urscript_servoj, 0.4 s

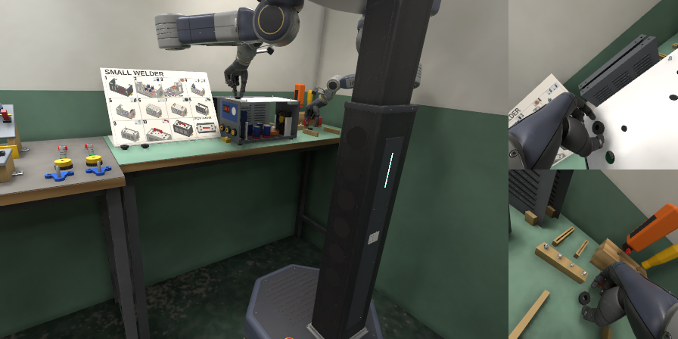R joints 83 68 -104 96 51 -45 26, 488 -367 859, 0 0 -100, 100 -1 0, 23, tips 15 20 124, 16 73 125, 6 44 74, -9 40 66, -21 39 59. L joints 37 85 -87 115 50 -86 77, 466 91 1011, 0 0 -100, -100 1 0, 19, tips 15 -23 124, 15 -70 125, 7 -45 63, -10 -43 56, -22 -42 50. Torso joints 601. Base. Camera -550 689 1104, 78 -53 -34, -55 -83 5
servoj([1.4415, 1.1955, -1.8161, 1.6743, 0.8921, -0.7809, 0.4592]) # right
rq_move(194) # right
set_thumb([0.015, 0.020, 0.124]) # right
set_index([0.016, 0.073, 0.125]) # right
set_middle([0.006, 0.044, 0.074]) # right
set_ring([-0.009, 0.040, 0.066]) # right
set_little([-0.021, 0.039, 0.059]) # right
servoj([0.6412, 1.4870, -1.5245, 2.0093, 0.8813, -1.5039, 1.3523]) # left
rq_move(204) # left
set_thumb([0.015, -0.023, 0.124]) # left
set_index([0.015, -0.070, 0.125]) # left
set_middle([0.007, -0.045, 0.063]) # left
set_ring([-0.010, -0.043, 0.056]) # left
set_little([-0.022, -0.042, 0.050]) # left
set_torso([0.601])
set_base([0.000, 0.000, 0.0000])

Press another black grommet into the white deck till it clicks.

rq_move(192) # right
set_index([0.015, 0.073, 0.125]) # right
servoj([0.6370, 1.4985, -1.5026, 2.0081, 0.9010, -1.5168, 1.3458]) # left
rq_move(216) # left
set_thumb([0.015, -0.027, 0.124]) # left
set_index([0.015, -0.067, 0.125]) # left
set_middle([0.007, -0.044, 0.074]) # left
set_ring([-0.010, -0.040, 0.066]) # left
set_little([-0.021, -0.039, 0.060]) # left
